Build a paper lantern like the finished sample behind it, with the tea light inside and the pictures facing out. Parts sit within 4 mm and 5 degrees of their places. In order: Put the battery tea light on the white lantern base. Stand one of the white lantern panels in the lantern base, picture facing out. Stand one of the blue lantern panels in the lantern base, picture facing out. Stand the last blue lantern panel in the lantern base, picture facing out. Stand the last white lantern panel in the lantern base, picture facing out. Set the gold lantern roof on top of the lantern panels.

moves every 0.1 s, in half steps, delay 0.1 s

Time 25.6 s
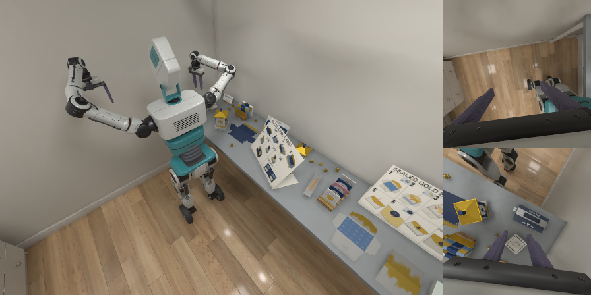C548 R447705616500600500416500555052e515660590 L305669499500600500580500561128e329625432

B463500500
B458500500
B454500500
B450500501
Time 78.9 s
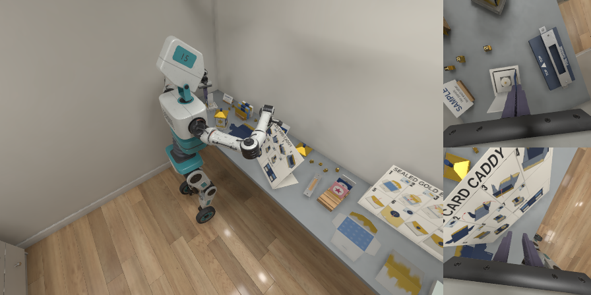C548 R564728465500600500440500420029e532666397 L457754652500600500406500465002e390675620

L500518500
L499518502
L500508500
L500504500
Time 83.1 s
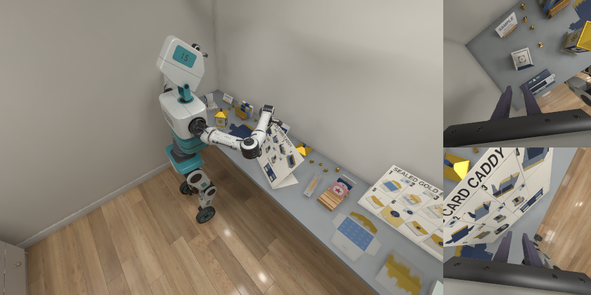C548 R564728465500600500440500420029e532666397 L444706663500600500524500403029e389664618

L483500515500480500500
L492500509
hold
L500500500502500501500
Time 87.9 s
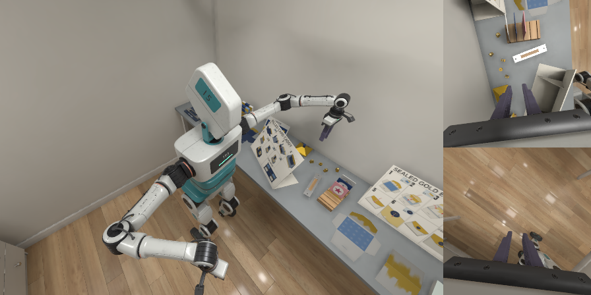C548 R486728281500600500409500541029e413666298 L655706445500600500419500442029e594664490

B550498456
B545498460
R501500501 B539499465
B533499471
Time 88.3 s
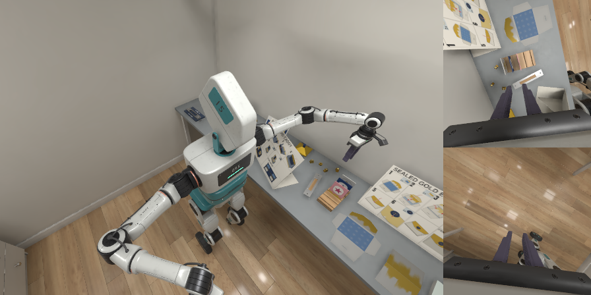C548 R482728265500600500415500552029e412666291 L672706406500600500412500453029e617664457

L499498504 B527499476
B520500482
R500498500 L499500504 B513500488
L499500504 B507500494
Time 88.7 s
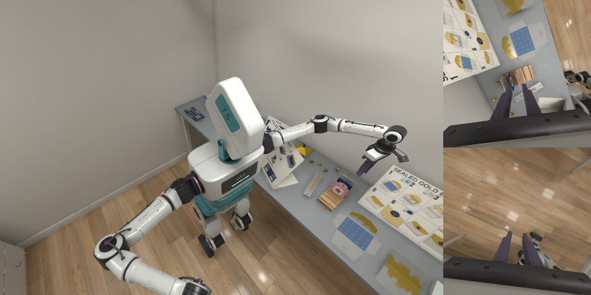C548 R480728257500600500419500558029e411666287 L678706385500600500409500459029e628664437

hold
hold
hold
hold
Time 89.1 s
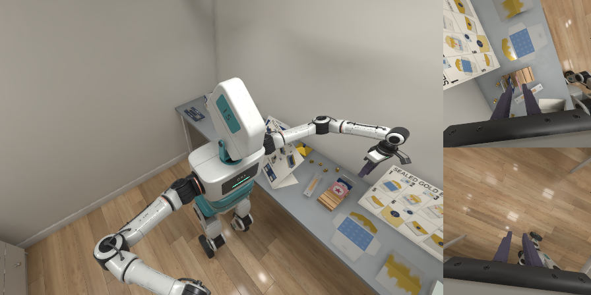C548 R480728256500600500419500558029e411666287 L678706384500600500409500460029e630665435

hold
E501500
E509497
E518494
E518494
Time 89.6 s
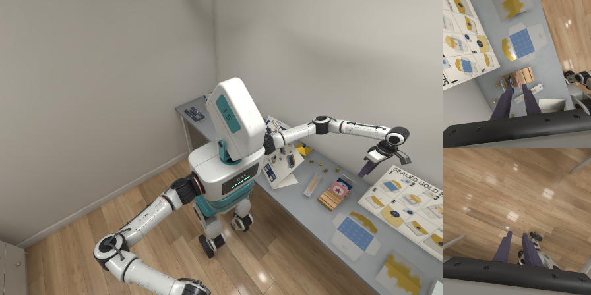C548 R480728256500600500419500558029e411666287 L678706384500600500409500460029e630665435

hold
hold
hold
hold
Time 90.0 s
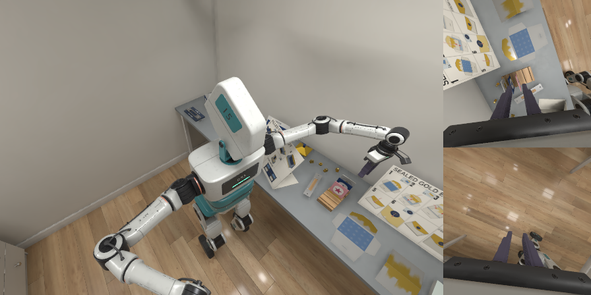C548 R480728256500600500419500558029e411666287 L678706384500600500409500460029e630665435

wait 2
L502504501
L507520514500496500500
L516542528500492500500
L525562541500490500500
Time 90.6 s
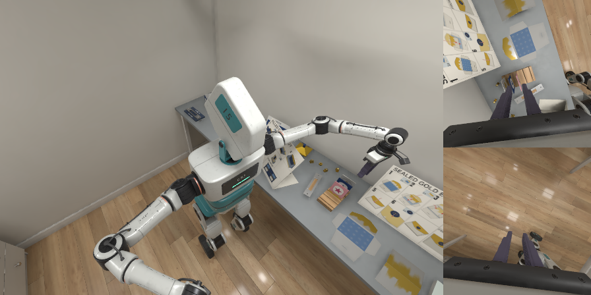C548 R480728256500600500419500558029e411666287 L679709386500600500409500458029e630665436

L530574548500488500500
L531578551500486500500
L531578554500484500500
L529578552500486500500
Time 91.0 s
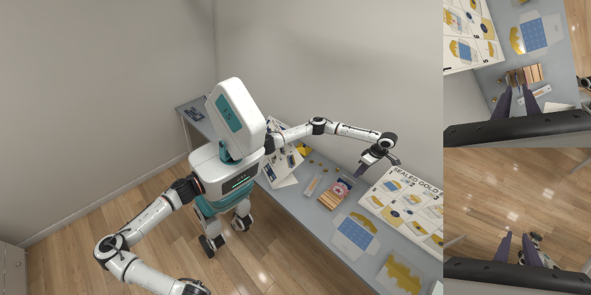C548 R480728256500600500419500558029e411666287 L686725396500600500414500449029e629671442

L529574547500488500500
L524560537500490500500
L517542530500492497500
L510520516
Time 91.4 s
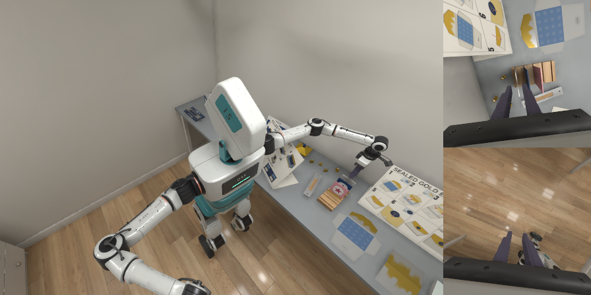C548 R480728256500600500419500558029e411666287 L691739406499600500419500442029e628676445

L503506505500498500500
hold
hold
L495520493
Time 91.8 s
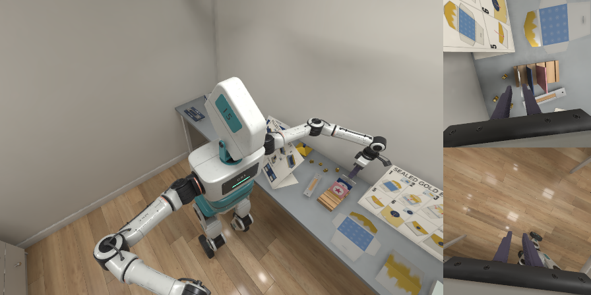C548 R480728256500600500419500559029e411666287 L692741407500600500420500441029e628676445

L490540490
L494550492
L498550496
L498548499
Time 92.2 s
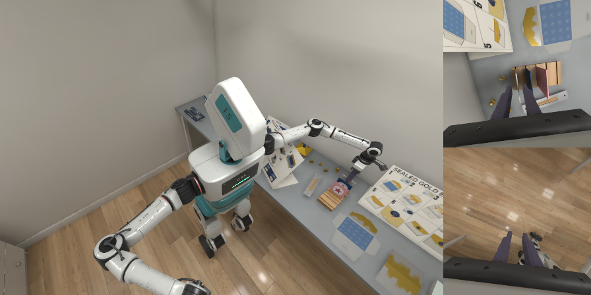C548 R480728256500600500419500558029e411666287 L691750405500600500420500441029e628678446

L500540500
L500522500
hold
L500500500
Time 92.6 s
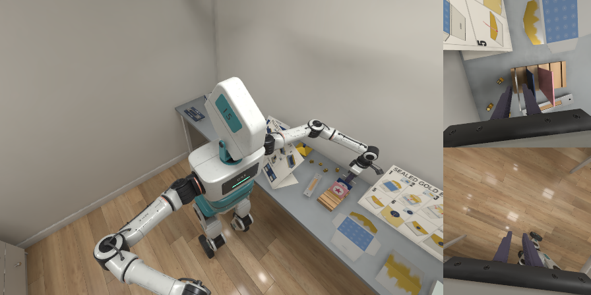C548 R480728256500600500419500558029e411666287 L691756405500600500419500441029e628679445

L500500500500502500471
hold
hold
hold
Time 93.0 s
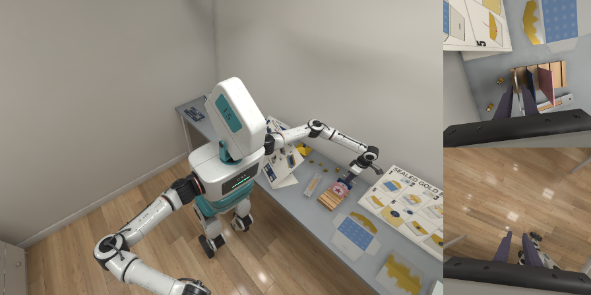C548 R480728256500600500419500558029e411666287 L691756405500600500419500441012e628679445

hold
hold
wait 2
L500474500
L500448500
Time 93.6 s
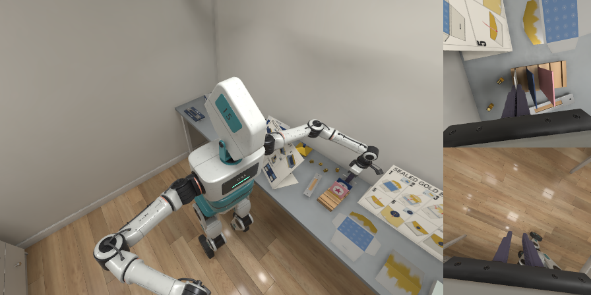C548 R480728256500600500419500558029e411666287 L691756405500600500419500441002e628679445

L500426500500510500500e497482503
L500414500500520500500e498480499
L498402499500526500500e502480494
L494396498502530501500e499480492
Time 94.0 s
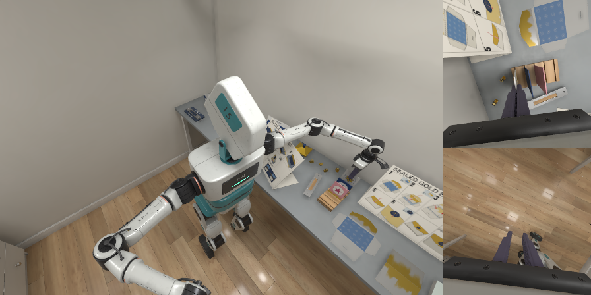C548 R480728256500600500419500558029e411665287 L691742405500600500415500448002e627676446

L482394490502534501500e499476492
L468400482500534500500
L450414472500534500500
L434428464502534501500
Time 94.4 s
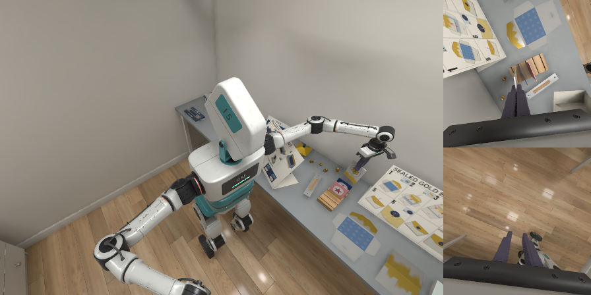C548 R480728256500600500419500558029e411666287 L687719403500600499405500470002e627672445

L422442457502532501500
L414452453500532503500e495486506
L411456451499532502500e492476509
L408458451499530502500e493464502
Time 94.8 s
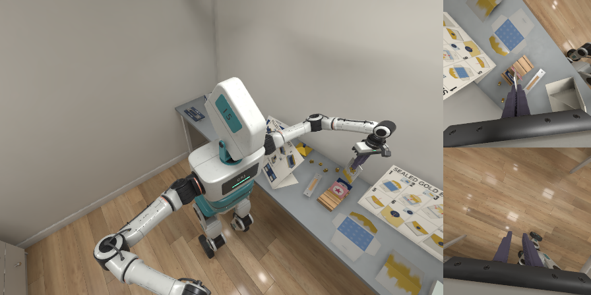C548 R480728256500600500419500558029e411666287 L671705395501600500400501495002e627670447

L407466450500530503500e494466498
L407472450500530503500e498472490
L407480447500532503500e500474484
L403486444499532504500e501472480
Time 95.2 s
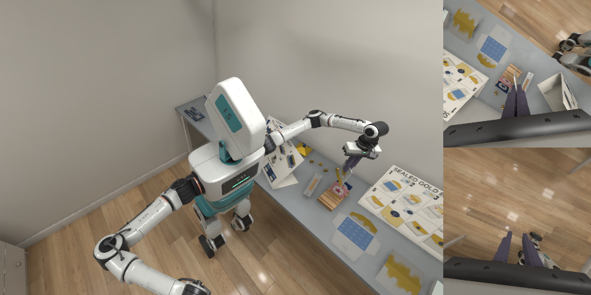C548 R480728256500600500419500558029e411666287 L651697384502600501402501518002e625663446

L401492445497532503500
L402498446499532502500
L402502446499530504500
L401506445499530504500e499464463
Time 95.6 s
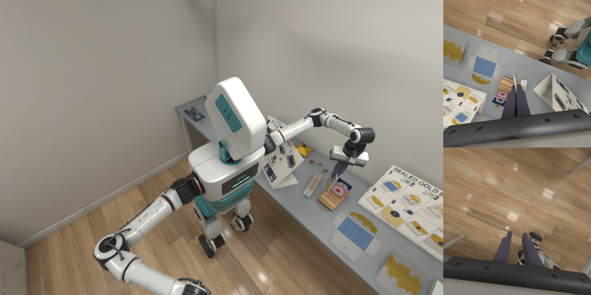C548 R480728256500600500419500558029e411666287 L631695373502600500409502541002e626657442

L401512445500532503500e497460456
L401514445499532502500e496460451
L401516445497530503500e494462444
L402520446499530504500e492464437
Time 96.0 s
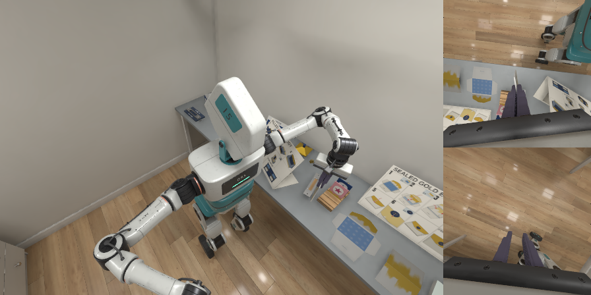C548 R480728256500600500419500558029e411666287 L610696361502600501421501562002e625648432

L404522447499530504500e489466431
L408522448499528504500e486468429
L423520458497524503500
L443518469497518503500
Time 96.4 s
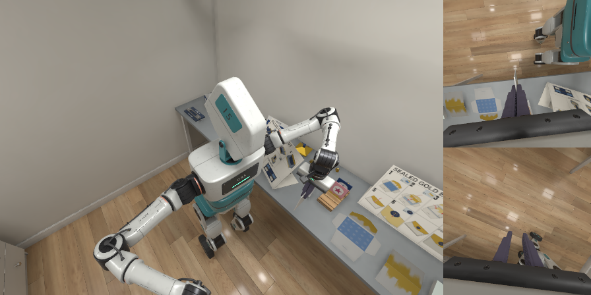C548 R480728256500600500419500558029e411666287 L590700351501600501437500578002e622640417

L470510483
L489504494500502503500
hold
hold
